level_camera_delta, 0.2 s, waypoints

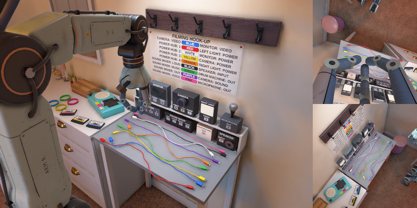R -73 398 649, 1 100 0, -65 0 76, 9, tips 0 -17 145, 9 5 143, -9 5 143. Base. Camera 863, -2 51 86, 100 4 0

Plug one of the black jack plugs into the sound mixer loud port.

R500500500499500501511t500499502i507504503m493504503 B500500500
